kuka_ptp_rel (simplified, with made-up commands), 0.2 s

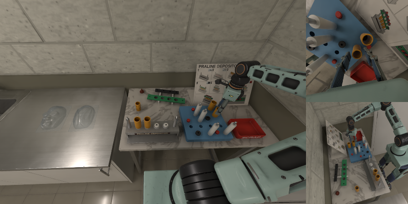R joints 85 58 76 101 -59 73 -51, 428 -297 103, 0 0 -100, 84 -54 0, 51. Torso joints 412. Base. Camera -1 132 647, 68 -2 -74, -3 -100 0

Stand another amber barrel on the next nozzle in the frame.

PTP_REL {A1 0.18, A2 1.01, A3 0.29, A4 0.31, A5 -1.14, A6 0.12, A7 0.57}
SET_torso({t1 1.1})
